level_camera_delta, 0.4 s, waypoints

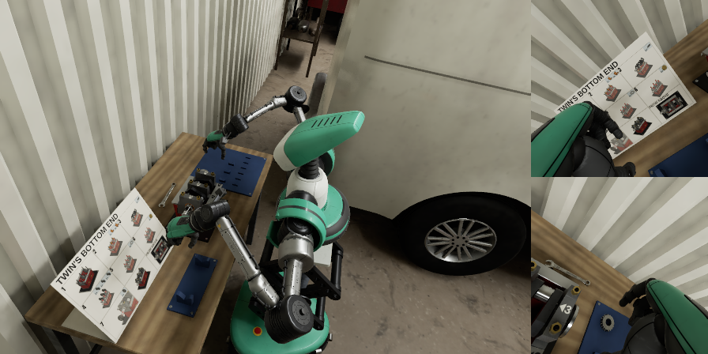R -104 869 1175, 3 100 9, -93 0 37, 46, tips 15 6 124, 15 90 125, 7 44 74, -10 40 66, -21 39 59. L -140 830 644, 0 100 -1, 97 0 -24, 22, tips 15 -21 124, 15 -72 125, 6 -43 74, -10 -40 66, -21 -39 60. Base. Camera 1112, 9 63 77, 99 -14 0

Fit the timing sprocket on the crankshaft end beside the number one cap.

R475558555521436503493t500503500i500495500m500500500r500500501l500500500 L500500501500500500501t500500500i500500500m500500499r500500500l500500500
